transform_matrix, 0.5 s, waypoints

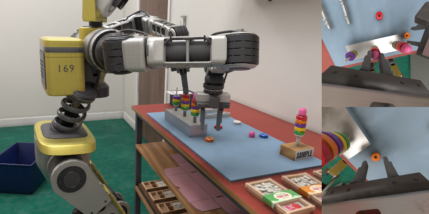R 397 -154 61, -1 0 -100, 91 -41 -1, 44. L 390 14 162, 16 -9 -98, -48 -87 0, 21. Base. Camera -208 -993 386, 43 87 -25, 90 -43 4
right matrix: 0.411 0.912 -0.005 0.397 0.912 -0.411 0.001 -0.154 -0.001 -0.005 -1.000 0.061; gripper: 0.044
left matrix: 0.860 -0.485 0.159 0.390 -0.476 -0.875 -0.091 0.014 0.183 0.002 -0.983 0.162; gripper: 0.021
base: 0.000 0.000 0.000

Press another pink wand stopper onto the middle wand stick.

left matrix: 0.860 -0.485 0.159 0.391 -0.476 -0.874 -0.091 0.014 0.183 0.002 -0.983 0.149; gripper: 0.000
